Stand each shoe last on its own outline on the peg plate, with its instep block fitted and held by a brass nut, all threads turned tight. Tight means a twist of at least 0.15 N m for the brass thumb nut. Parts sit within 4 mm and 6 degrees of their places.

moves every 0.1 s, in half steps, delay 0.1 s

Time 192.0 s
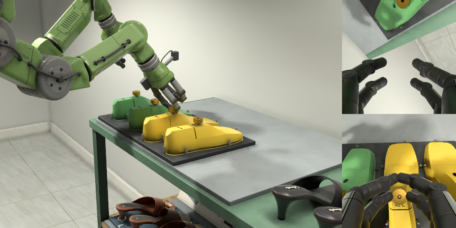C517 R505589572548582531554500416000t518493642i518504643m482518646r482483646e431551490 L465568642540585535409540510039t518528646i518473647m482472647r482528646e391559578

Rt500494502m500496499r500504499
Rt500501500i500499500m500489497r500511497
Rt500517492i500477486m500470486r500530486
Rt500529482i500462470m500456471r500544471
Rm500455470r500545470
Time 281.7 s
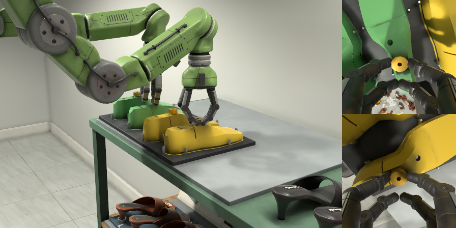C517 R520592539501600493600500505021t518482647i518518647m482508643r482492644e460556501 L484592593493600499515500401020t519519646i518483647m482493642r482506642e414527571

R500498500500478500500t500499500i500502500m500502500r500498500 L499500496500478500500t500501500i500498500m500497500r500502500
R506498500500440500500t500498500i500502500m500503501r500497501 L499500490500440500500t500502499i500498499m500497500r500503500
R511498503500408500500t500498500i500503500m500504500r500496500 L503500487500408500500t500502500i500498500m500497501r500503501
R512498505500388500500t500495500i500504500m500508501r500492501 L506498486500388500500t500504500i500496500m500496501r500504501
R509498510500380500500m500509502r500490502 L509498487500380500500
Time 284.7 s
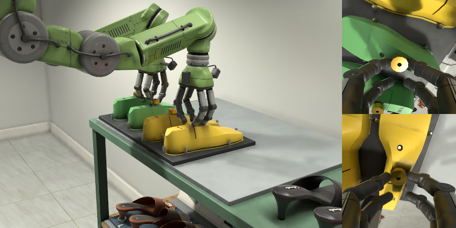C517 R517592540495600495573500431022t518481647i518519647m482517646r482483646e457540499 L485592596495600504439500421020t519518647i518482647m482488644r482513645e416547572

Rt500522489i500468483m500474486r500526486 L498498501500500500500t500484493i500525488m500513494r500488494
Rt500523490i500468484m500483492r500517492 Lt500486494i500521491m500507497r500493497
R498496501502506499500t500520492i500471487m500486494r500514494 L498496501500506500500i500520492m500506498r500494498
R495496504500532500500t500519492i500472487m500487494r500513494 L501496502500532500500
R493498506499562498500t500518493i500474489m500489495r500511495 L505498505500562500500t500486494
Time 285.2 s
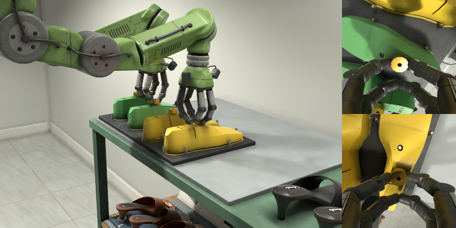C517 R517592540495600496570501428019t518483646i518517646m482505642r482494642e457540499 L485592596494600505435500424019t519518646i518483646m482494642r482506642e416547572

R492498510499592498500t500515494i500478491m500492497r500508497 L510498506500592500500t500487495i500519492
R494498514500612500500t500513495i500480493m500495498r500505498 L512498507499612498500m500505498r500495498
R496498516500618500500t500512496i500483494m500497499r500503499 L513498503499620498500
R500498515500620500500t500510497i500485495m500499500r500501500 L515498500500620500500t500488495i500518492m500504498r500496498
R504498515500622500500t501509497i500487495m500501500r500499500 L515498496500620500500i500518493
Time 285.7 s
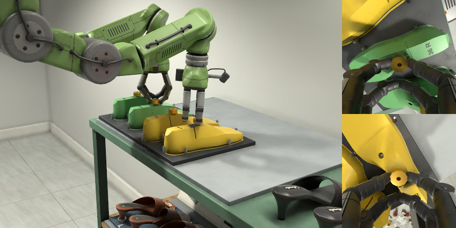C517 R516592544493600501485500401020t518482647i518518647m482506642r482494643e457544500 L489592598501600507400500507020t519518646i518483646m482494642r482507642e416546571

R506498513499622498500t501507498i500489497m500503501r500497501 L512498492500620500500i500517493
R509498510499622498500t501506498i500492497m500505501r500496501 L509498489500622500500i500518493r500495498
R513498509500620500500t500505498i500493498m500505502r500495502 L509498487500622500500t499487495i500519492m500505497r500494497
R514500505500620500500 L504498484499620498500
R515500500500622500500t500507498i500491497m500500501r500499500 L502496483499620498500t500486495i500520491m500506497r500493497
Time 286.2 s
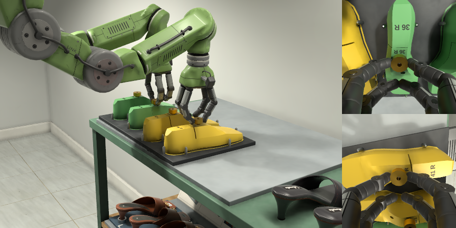C517 R519592547498600507404500471021t518482647i518518647m482511644r482489644e458549500 L493593595506600502462500593020t519518646i518482646m482494642r482506642e416544571

R515498496500622500500t500509497i500487496m500496498r500504498 L498498484500622500500i500521491m500507497
R514500492500622500500t500511496i500485495m500493497r500507497 L495498483500622500500t500486494i500522490r500492496
R512500490500622500500t500510496r500505498 L489498484500622500500i500521491r500493497
R509498487498620501500t501509497i500486496m500498500r500502500 L486498487500620500500t500488495i500520491m500506497r500494497
R506498484498620501500t501508498i500488496m500501501r500499501 L485498490500620500500
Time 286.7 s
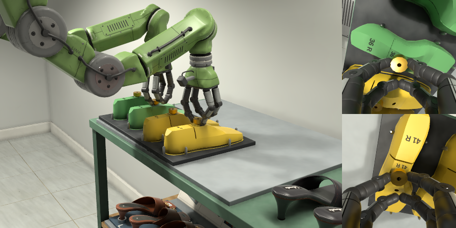C517 R523592546505600505432500574020t518482647i518518647m482507643r482493643e459552501 L492593590505600495567500574019t518518646i518482646m482494642r482506642e415542571

R503500482499622498500t501507498m500502501 L483498492499622498500
R499498482499622498500t500505498i500490497m500503501r500497501 L481498497499622498500
R495498483500620500500t500504498i500492497m500505501r500495501 L481496499500622500500
R491500484500620500500t500503499i500494498m500505502r500494502 L482498503500622500500t500487495i500522491m500507497r500493497
R489500484500622500500m500505501 L483498507500622500500
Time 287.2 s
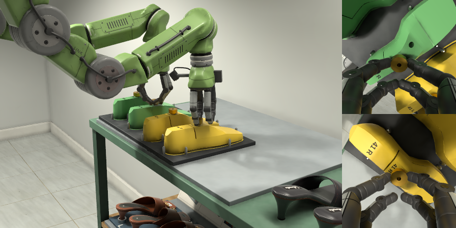C517 R524592541506600498537500593021t518482647i518519647m482511644r482489644e459553501 L488593589498600493596500472020t519518646i518482646m482494642r482506642e415537571

R486498487500622500500t500507498i500490497m500498500r500502500 L484498511502620499500
R483498490500618500500t500510496i500485494m500492497r500508497 L487498514502618499500
R484500494500602500500t500511496i500483494m500491496r500509496 L491498513500604500500
R487500497500582500500t500508497i500488496m500496498r500504498 L494498510500582500500t500490496i500516494m500505498r500495498
R491498498500552500500t500502499i500496499m500503501r500497501e502502501 L496498507500552500500t500496499i500506498m500502499r500498499e504464501
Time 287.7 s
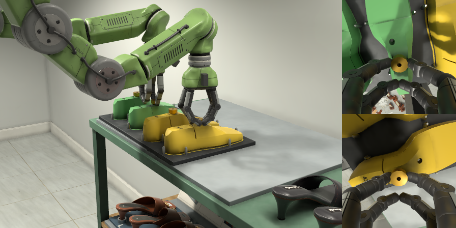C517 R521592539501600494599500516020t518482647i518518647m482507642r482493643e459554501 L484593592493600498526500403020t519518646i518482646m482494642r482506642e415532571

Rt500499500i500501500m500506502r500494502e505506505 L499498502500522500500t500501500i500499500m500499500r500501500
R500498500498478501500t500498500i500502500m500506502r500494502 L499498496500480500500t500501500m500499500r500501500
R506498500500440500500t500498500i500502500m500505501r500495501 L500498492500440500500t500502500i500498500m500498500r500502500
R509498504500408500500t500497500i500503500m500504501r500496501 L503498487500408500500t500502500i500498500m500498500r500502500
R512498505500388500500t500496500i500504500m500507501r500493501 L506498486500388500500t500503500i500496500m500496500r500504500
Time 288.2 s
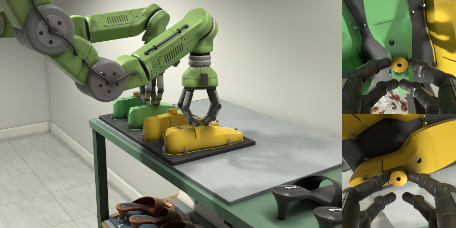C517 R521592539502600494596500529025t518479647i518520647m482513644r482486645e460555501 L485593592493600497538500407025t519521647i518480646m482492642r482508642e415529571

R511498509500380500500i500503500m500508501r500492501 L509498487500380500500t500503499i500498500m500497500r500503500
R510496512500380500500t500499500m500507501r500493501 L512498490500378500500t500500499
R504498513500380500500m500505501 L513500494500380500500t499500500m500492502r500507502
R500498516500380500500 L513498496500380500500i500499500m500490503r500509503e502518501
R496498516500378500500r500498501e501496502 L515498500500378500500t500501501m500490504r500510504e502514501
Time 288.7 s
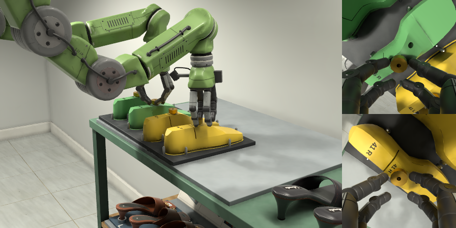C517 R524593542506600498517500599032t518476647i518524647m482522646r482478646e460554501 L489593589499600493600501492029t518523646i518477646m482486643r482514643e415535571

R494496516502378499500e501496502 L514498505500378500500
R489498513502380499500e501496502 L510500508500378500500m500496501r500504501
R489496511500380500500 L510498512502380499500
R484498509500380500500 L506498513502380499500m500498500
R481498507500380500500 L504498515499378498500
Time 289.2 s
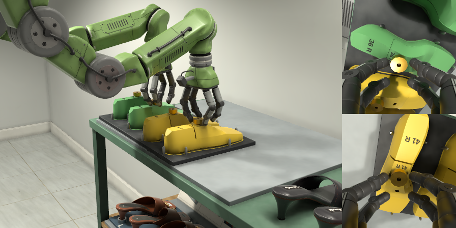C517 R523592546504600505419500558032t518476647i518524647m482523646r482476647e459553501 L492592591506600497551500586031t519524647i518477646m482477646r482523646e415540571

R480498503500378500500 L500498516499378498500
R481498499500378500500 L497498518500378500500
R482498495502380499500 L492498515500380500500
R483498492502380499500 L489498513500380500500
R484498488500378500500 L486498510500378500500
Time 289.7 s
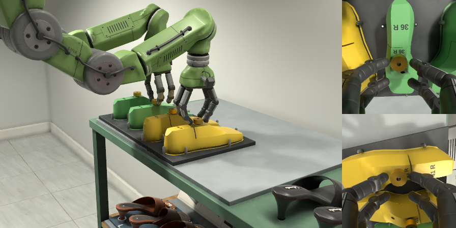C517 R518592547497600506412500452032t518476647i518524647m482523646r482476647e458550500 L492592596506600504444500583031t519524647i518477646m482477646r482523646e416544571

R486498485500378500500 L484498509500378500500
R489498484500380500500 L481500505500380500500
R495498483500380500500 L480498501500380500500
R499498482500378500500 L481498497500380500500
R502498483500382500500t500503500i500496500m500498501r500503500 L482498495500382500500t500497500i500502501m500502501r500498501
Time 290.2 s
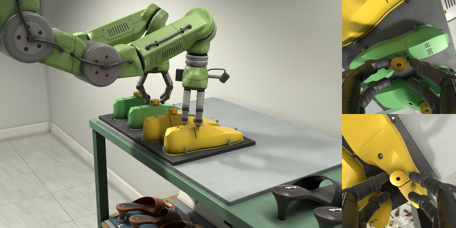C517 R516592543493600500505500400032t518476647i518524647m482523646r482476647e457546500 L488592598499600507401500485031t519524647i518477646m482477646r482523646e416546571

R503498487500398500500t500505500i500494500m500496501r500505500 L486498494500398500500t500495500i500504501m500504501r500496501
R504498491500418500500t500505500m500495500r500505500 L488498493500418500500t500495500i500505500r500496500
R502498493500448500500t500503500i500498500m500498500r500502500 L492498494500448500500t500495500i500506500m500506500r500495500
R499498496500474500500t500509496i500487495m500487495r500512495 L495498497500474500500t500493498i500510497m500509497r500491497
R499498498500490500500t500518492i500474488m500475489r500524489 Lt500485493i500522490m500521490r500479490
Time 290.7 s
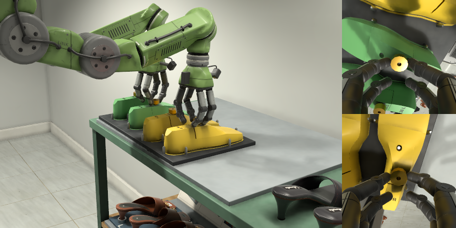C517 R517592540495600495571500430023t518480647i518520647m482519647r482481647e457541499 L485592596495600505437500422023t519519647i518481647m482482647r482518647e416547571

Rt500522489i500467482m500470484r500529484 L498498499500498500500t500479490i500530485m500527486r500473486
Ri500469484m500481489r500519490 Lt500483492i500524488m500516492r500484492
R498496499t501521491i500470485m500484492r500516492 Lt500482493i500524489m500510496r500489496
Ri500471486m500486493r500515493 Lt500483494i500523491m500509497r500491497
Rt500520492i500471487r500514494 Lt500484494i500522491m500508497
Rt500519492i500473487m500487493r500513494 Lt500485494i500520492m500507497r500493497
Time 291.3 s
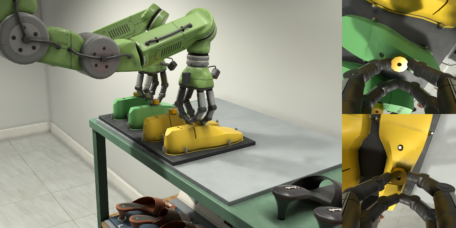C517 R517592540495600495573500431019t519483646i518517646m482505641r482494641e457541499 L485592596495600505439500421019t519518646i518483646m482494642r482505642e416547571

R499494498t500518493i500474489m500488495r500511495 Lt500488496i500517494m500503499r500497499
Rt500516494i500477490m500491496r500509496 Lt500491497i500513496m500500501r500500501
Rt500514494i500479491m500493497r500507497 Lt500492497i500510496m500498501r500502501
R498496501t500513495i500482493m500495498r500504498 L498496499t500494498i500508498m500496502r500504502
Rt500511496i500485494m500498499r500502499 Lt500495498i500506498m500495501r500505501
R496496501499516498500t500509497i500487496m500499500r500500501 L500498500500516500500t500496499i500505499m500494502r500506502
R493496506499546498500i500488496m500501500r500500501 L504498505500546500500t500497499i500504499r500505502
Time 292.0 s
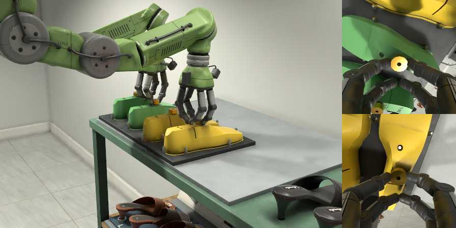C517 R517592540495600495572500430020t518482647i518517646m482506642r482493642e457541499 L485592596495600505438500422021t519518647i518481647m482489644r482510644e416547571

R492496510500578500500t500509497r500499500 L508498506500578500500t500495498i500507497m500499500r500501500
R493496512502604499500t500507497i500489496m500502500r500499500 L512498507500604500500t500493498i500509497m500503499r500497499
R495498514500616500500t500506498i501491497m500503501r500497501 L514498505500616500500t500492497r500496498
R498498515500620500500 L515496500500620500500t500489496i500512495m500507497r500493497
R502496516499622498500t500509497i501488496m500499500r500501500 L515498496500620500500m500505498r500495498
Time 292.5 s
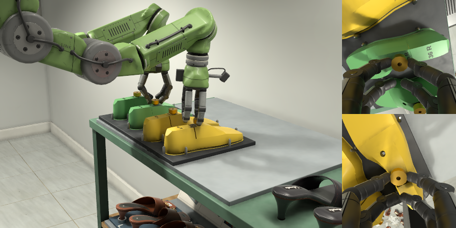C517 R516592543493600500496500400021t518481647i518518647m482509643r482491644e458544500 L489592598499600507400500495021t519519647i518482647m482489644r482510644e416546571

R506496515499622498500t500510497i501486495m500496499r500504499 L515498494499620498500t500491497i500512496r500497499
R508498512500620500500 L512498490499622498500m500501500r500500501e501486502
R511498509500620500500t501508497i501487495m500499499r500501499 L509496487500622500500i500510497m500499501
R514498505499622498500t501506498i500490497m500503501r500497501 L506498486500620500500t500492497i500510497r500501501
R515498502499622498500t501504498i500492497m500505501r500495501 L503498482500620500500t500493498i500509498m500497501r500502501
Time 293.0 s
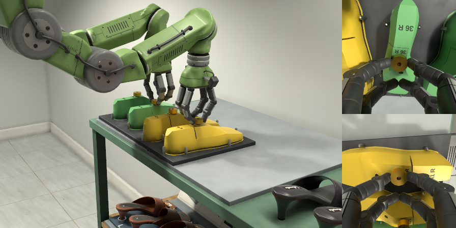C517 R518592547497600506408500460020t518482647i518518647m482507643r482492643e459549500 L493592595506600503452500588021t519518647i518482647m482492643r482507644e416544571

R514498498500622500500t500504499i500494498m500505502r500495502 L499496482500622500500t500495498i500507498m500496501r500504501
R515498494500622500500t500503499m500504502r500496502 L497498482500622500500i500506498m500495501r500505501
R514498490500622500500t500507498i501489497m500498500r500502500 L493498483500620500500t500496498i500505498m500495501r500505501
R511498489500620500500t500509497i501487495m500495498r500505498 L488498485500620500500i500506498m500498501r500502501
R508498485500620500500t500508497i501487495 L486498487500622500500t499493498i500512496m500504499r500496499
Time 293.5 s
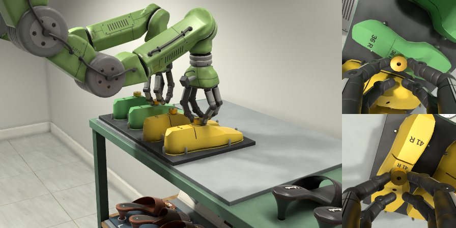C517 R523592546504600505425500566021t518482647i518519647m482511645r482489645e459552501 L492592591505600496558500581022t519518647i518481647m482486645r482513645e415541571

R504498484498622501500t500506498i501490497m500499500r500501500 L483498490500622500500t499489496i500517494m500511496r500490496
R502498483498622501500t500504498i501492497m500503501r500497501 L481498493500622500500t500485494i500523490m500515493r500485493
R497498482500620500500t500503499i501493498m500505502r500495502 L481498497500620500500t500487495i500520492m500509496r500491496
R493498481500620500500i501494498m500505502r500495501e502504501 L482498501500620500500t500490496i500516494m500502499r500498499e502468501
R489498484500622500500t501505498i501492497m500501500r500499500e505506505 L481496505500622500500t500492497i500513495m500500501r500501500
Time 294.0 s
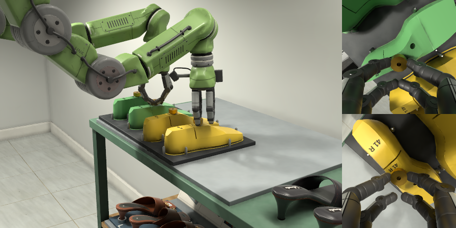C517 R524592542506600498526500597021t518481647i518519647m482511644r482488645e459553501 L488592589498600493599500483020t519517646i518482647m482494642r482506642e415536571

R488498485498622501500t501507497i501488495m500496498r500504498 L484496509500622500500t500493498i500512496m500498501r500502501
R484498488498620501500t501508497i501486495m500494498r500506498 L487498512500622500500t500493498i500510497m500498501r500502501
R483496492500610500500t500511497i501483494m500492497r500509497 L489498513500612500500m500498501
R484496496500592500500t500512495i501480492m500491496r500509496 L493498512500594500500t500494498i500509497m500498501r500502501
R489498497500566500500t500506498i500490497m500497499r500502499 L494498510500568500500t500497499i500505499m500499500r500501500
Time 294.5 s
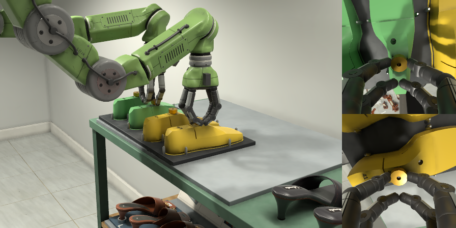C517 R521592539501600494597500523020t518482647i518518647m482507643r482493643e460554501 L485592592493600498532500405021t518518647i518481647m482491644r482508644e415530571

R492498500500538500500t500499500i500501500m500503501r500497501 L497498505500538500500t500499500i500501500m500501500r500499500
R498496501500500500500t500499500m500504501r500496501 L498498499500500500500t500501500i500499500m500500499r500500499
R504496501500458500500t500498500i500502500m500504501r500496501 L500498494500458500500t500501500i500498500m500499500r500501500
R509498502500422500500i500502500m500504501r500496501 L501500489500422500500t500502500i500498500m500497500r500503500
R511498503500396500500t500498499i500503499m500504500r500496500 L505500486500396500500t500503499i500497499m500497500r500504500
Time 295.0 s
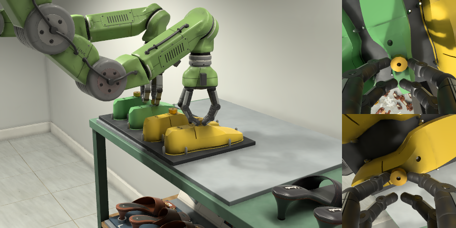C517 R521592539501600493598500521025t518480647i518520647m482510644r482490644e460554501 L485592592493600498530500405025t518520647i518479647m482490643r482509643e415529571

R510498508500384500500t500496499i500503500m500504500r500496500 L506498486500384500500t500505499i500497499m500491501r500510501
R509498510502380499500m500503500 L511498489500380500500t500503499m500490502r500511502e502518501
R506498513502380499500t500499500m500507501r500494501 L512500492500378500500t500501500i500499500m500491502e502518501
R502498514500380500500m500508502r500493502e500498500 L513498496500378500500m500494502r500506502e502518501
R498498517500380500500m500507502r500493502e501498504 L514498498500380500500
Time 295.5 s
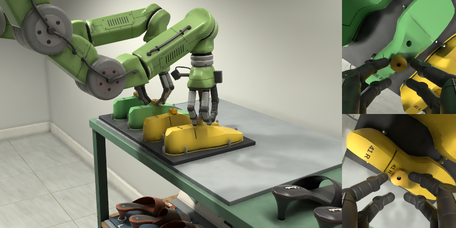C517 R524592542506600498528500596031t518476646i518523647m482516644r482484644e460553501 L488592589498600493598501481032t518524646i518476646m482480645r482520645e415534571

R496498516500378500500m500505502r500495502e501498502 L513498503502380499500m500498501
R492498515502378499500r500497501e501494502 L512498507502380499500
R489498513502380499500 L511500509500378500500m500499500
R486496510502380499500m500501500r500499500 L510498512499378498500
R481498507500380500500 L506498515500378500500
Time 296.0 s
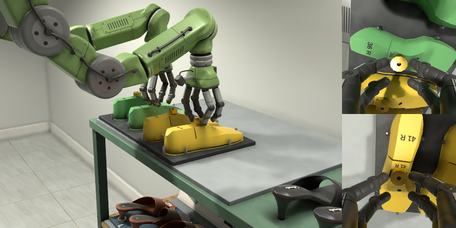C517 R523592546504600505426500567030t518477646i518523647m482523646r482477646e459553501 L492592591505600496560501580031t518524646i518476647m482477646r482523646e415539571

R481498505500380500500r500499500 L500498516500380500500
R482498501500378500500 L498498515500380500500
R482498497502378499500 L494498516500380500500
R481498493502380499500 L492498515500378500500
R483498490500380500500 L487500512500378500500
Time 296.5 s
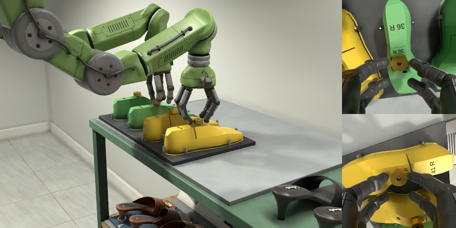C517 R519592547497600507407500462030t518477646i518523647m482523646r482477646e459551500 L493592595506600503454500589031t518524646i518476647m482477646r482523646e416543571

R484498488500378500500 L484498509502380499500
R488498487500378500500 L481498507500380500500
R493498483500380500500 L480498503500380500500
R497498482500380500500 L482498501500378500500
R499498482500378500500 L482498495500378500500
